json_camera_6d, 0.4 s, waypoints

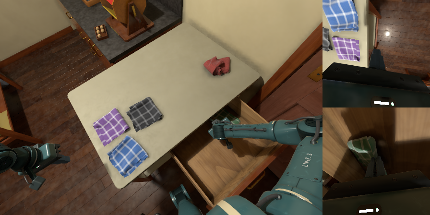R 320 100 819, 35 2 94, -72 65 26, 4. L -353 193 555, 23 34 91, -85 53 2, 0. Base. Camera 1505, -9 -43 -90
{"right": {"position": [0.320, 0.100, 0.819], "rotation": [0.602, 0.761, -0.241, -0.716, 0.648, 0.258], "gripper": 0.004}, "left": {"position": [-0.353, 0.193, 0.555], "rotation": [0.473, 0.781, -0.409, -0.850, 0.526, 0.020], "gripper": 0.000}, "base": [0.000, 0.000, 0.000]}

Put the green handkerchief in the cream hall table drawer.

{"right": {"position": [0.308, 0.117, 0.829], "rotation": [0.601, 0.763, -0.236, -0.703, 0.646, 0.297], "gripper": 0.006}, "left": {"position": [-0.353, 0.193, 0.555], "rotation": [0.472, 0.778, -0.414, -0.853, 0.522, 0.009], "gripper": 0.000}, "base": [0.000, 0.000, 0.000]}
